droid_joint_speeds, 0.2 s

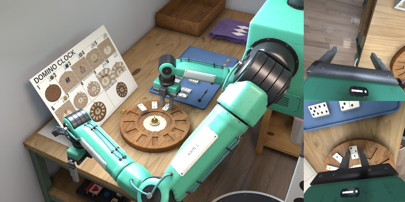R joints 16 4 -27 91 11 -103 118, 523 -102 51, 0 0 -100, -100 1 0, 31. L joints 26 42 -28 89 48 -95 20, 575 402 121, 0 0 -100, 0 -100 0, 110. Torso joints 776. Base. Camera -80 1058 1155, 39 -66 -64, -87 -49 -2

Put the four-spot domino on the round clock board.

[0.05, 0.04, 0.04, 0.35, 0.04, -0.35, -0.06, 0.72, 0.00, 0.00, 0.00, 0.00, 0.00, 0.00, 0.00, 0.00, 0.000, 0.000, 0.000, 0.00]
